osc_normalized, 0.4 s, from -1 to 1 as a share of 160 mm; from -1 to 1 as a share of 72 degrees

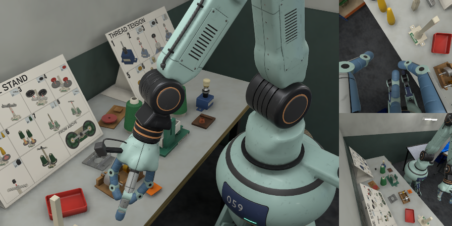R 386 -104 191, 35 -8 -94, -72 -66 -21, 45, tips 0 -62 146, 13 8 147, -13 8 147. Base. Camera 806 410 808, -63 -58 -52, -69 72 3

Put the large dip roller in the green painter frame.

[-0.113, -0.284, -0.013, 0.007, 0.018, -0.058, 0.36, 0.000, 0.000, 0.000, 0.000, 0.000, 0.000, 0.000, 0.000, 0.000, 0.000, 0.000, 0.000]
